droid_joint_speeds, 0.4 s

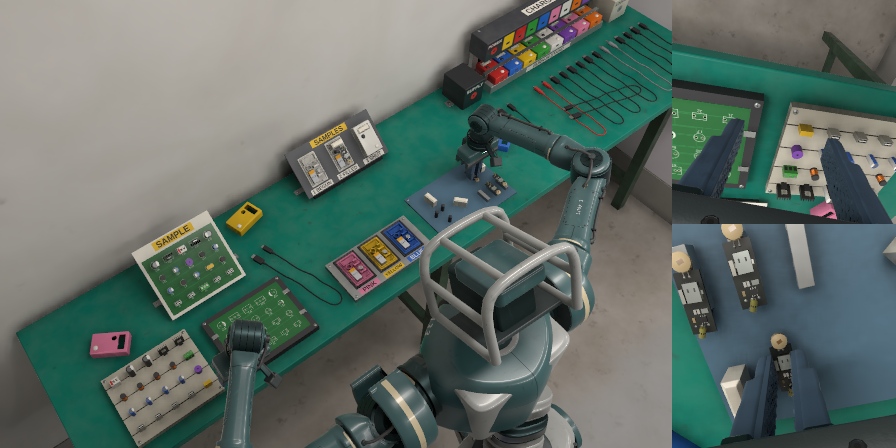R joints 105 63 -114 78 99 -82 13, 496 -455 21, 0 0 -100, 1 100 0, 12. L joints 125 90 -104 129 -91 101 -142, 344 392 133, 22 14 -97, -1 99 14, 60. Torso joints 263. Base. Camera -282 543 1474, 49 -33 -81, -60 -80 -3

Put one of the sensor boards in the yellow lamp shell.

[0.19, -0.03, 0.08, 0.12, 0.03, -0.25, 0.15, 0.91, 0.00, 0.00, 0.00, 0.00, 0.00, 0.00, 0.00, 0.45, 0.001, 0.000, 0.000, 0.000]
